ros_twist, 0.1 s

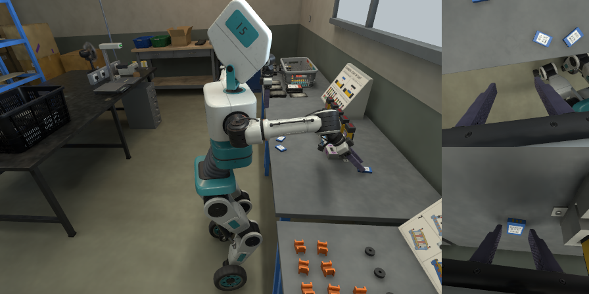R 660 -158 851, 64 -29 -71, 41 91 0, 56. L 321 340 1017, 0 0 -100, -23 -97 0, 81. Base. Camera -91 -1031 1595, 7 85 -53, 99 -12 -6

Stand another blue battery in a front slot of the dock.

right_twist: {linear: {x: 0.003, y: 0.002, z: -0.022}, angular: {x: -0.03, y: 0.03, z: 0.00}}
right_gripper: {position: 0.016}
left_twist: {linear: {x: 0.000, y: 0.000, z: 0.000}, angular: {x: 0.00, y: 0.00, z: 0.00}}
left_gripper: {position: 0.081}
cmd_vel: {linear: {x: 0.000, y: 0.000}, angular: {z: 0.00}}
